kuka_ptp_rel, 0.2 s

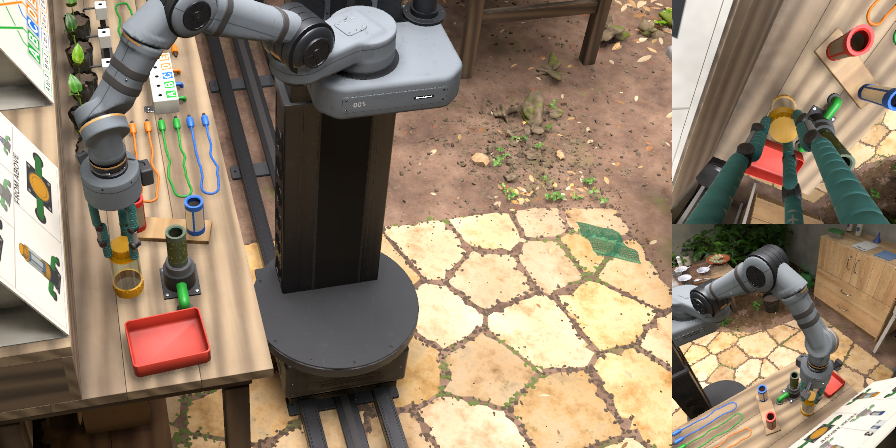R joints 64 1 49 95 -11 43 -148, 298 -505 124, 0 1 -100, -95 30 1, 40. Torso joints 785. Base. Camera 1630 -483 1494, -68 20 -71, 23 97 5

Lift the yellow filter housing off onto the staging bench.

PTP_REL {A1 0.02, A2 0.07, A3 0.63, A4 0.28, A5 0.30, A6 -1.08, A7 0.20}
GRIP(30.7)
